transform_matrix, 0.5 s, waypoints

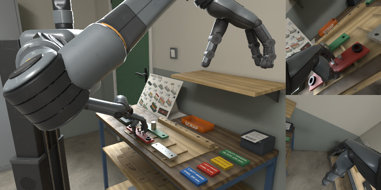R 545 -265 528, 0 0 -100, 100 0 0, 96, tips 17 -13 122, 29 106 123, 6 107 125, -18 107 121. L 252 402 37, 0 -1 -100, -82 -58 1, 42, tips 17 -17 124, 26 -76 125, 6 -76 125, -15 -76 121. Base. Camera 390 -765 590, -9 96 -27, 100 9 -3
right matrix: 0.000 1.000 -0.001 0.545 1.000 0.000 -0.001 -0.265 -0.001 -0.001 -1.000 0.528; gripper: 0.096; thumb: 0.017 -0.013 0.122; index: 0.029 0.106 0.123; middle: 0.006 0.107 0.125; ring: -0.018 0.107 0.121
left matrix: 0.579 -0.815 0.000 0.252 -0.815 -0.579 -0.009 0.402 0.007 0.005 -1.000 0.037; gripper: 0.042; thumb: 0.017 -0.017 0.124; index: 0.026 -0.076 0.125; middle: 0.006 -0.076 0.125; ring: -0.015 -0.076 0.121
base: 0.000 0.000 0.000

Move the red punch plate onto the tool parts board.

right matrix: 0.000 1.000 -0.001 0.544 1.000 0.000 0.000 -0.267 0.000 -0.001 -1.000 0.527
left matrix: 0.586 -0.810 0.003 0.252 -0.810 -0.586 -0.007 0.402 0.007 0.002 -1.000 0.031; gripper: 0.045; thumb: 0.017 -0.016 0.124; middle: 0.006 -0.077 0.125; ring: -0.015 -0.077 0.121
base: 0.000 0.000 -0.001
